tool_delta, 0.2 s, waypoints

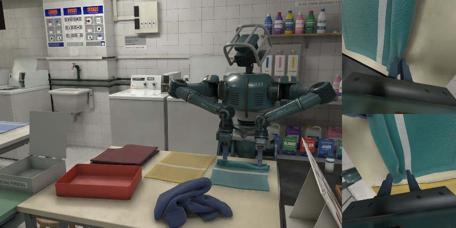R 254 507 1362, 1 100 6, -32 6 -95, 37. L 417 556 1355, -11 93 -36, 28 37 88, 8. Base. Camera 1397, 0 22 98, 100 2 0

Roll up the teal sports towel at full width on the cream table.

R500485498484501500500 L500501501499500500497 B500500500
